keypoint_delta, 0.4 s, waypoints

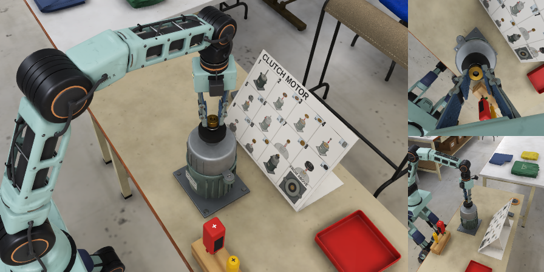R 24 810 698, 0 100 -1, 99 0 12, 29. Base. Camera 1130, 0 79 62, 100 0 0

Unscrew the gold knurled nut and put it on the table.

R502499500525501475471501528 B500500500
